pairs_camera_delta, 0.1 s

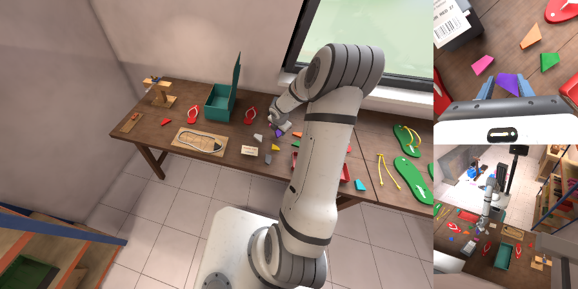R 346 -79 854, 34 33 88, 59 65 -47, 50. Base. Camera 685, 0 -60 -80

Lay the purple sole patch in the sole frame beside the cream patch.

position x=-31 y=-2 z=-33 rotation rx=+3.0 ry=-3.9 rz=+5.2 grip=-3 | base forward=+0 left=+0 turn_left=+0.0
